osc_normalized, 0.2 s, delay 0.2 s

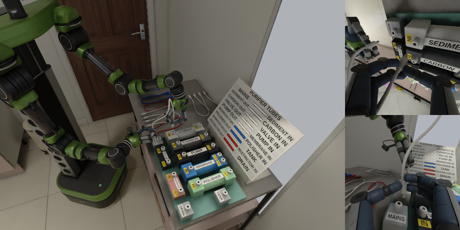R 630 -78 991, 75 65 13, 61 -75 25, 4, tips 0 -9 125, 12 11 131, -12 13 132. L 721 -35 1004, -14 -62 -78, 84 34 -42, 0, tips 0 8 127, 12 -14 132, -12 1 126. Base. Camera 870 -717 1757, -16 70 -70, 97 23 1

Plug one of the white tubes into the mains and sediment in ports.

[-0.015, -0.017, -0.012, 0.016, 0.030, -0.009, 1.00, 0.000, 0.000, 0.000, 0.000, 0.000, 0.000, 0.000, 0.000, 0.000, -0.002, -0.002, -0.022, 0.000, 0.000, 0.000, 1.00, 0.000, 0.000, 0.000, 0.000, 0.000, 0.000, 0.000, 0.000, 0.000, 0.000, 0.000, 0.000]
